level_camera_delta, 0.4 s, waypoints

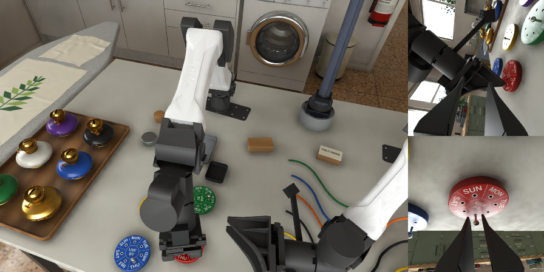R -43 577 229, 5 87 -49, 99 1 12, 18. L 57 511 251, -99 0 15, 0 100 1, 36. Camera 604, 0 72 70, 100 0 0

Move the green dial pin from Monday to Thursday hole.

R500490500501500500500 L500500499500500500500
